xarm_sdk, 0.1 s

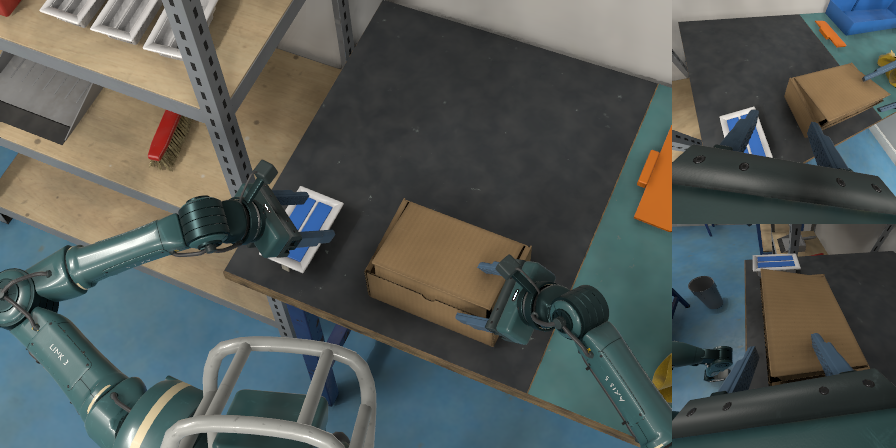R 479 -50 115, 14 77 -63, 98 -1 21, 74. L 472 218 172, 63 -41 -66, -55 -84 -1, 70. Base. Camera -196 -314 1599, 41 30 -86, 44 -89 -10
right.set_servo_cartesian([478.6, -49.9, 114.7, 161.6, -48.8, 103.3])
right.set_gripper_position(572)
left.set_servo_cartesian([472.0, 217.8, 172.3, -179.1, -49.0, -34.0])
left.set_gripper_position(538)
base.move(0.0, 0.0, 0.0)

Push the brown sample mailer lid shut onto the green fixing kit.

right.set_servo_cartesian([475.6, -50.2, 106.9, 172.6, -49.8, 94.9])
right.set_gripper_position(570)
left.set_servo_cartesian([472.1, 217.7, 172.2, -179.1, -49.0, -34.0])
base.move(-0.1, 0.0, 0.0)
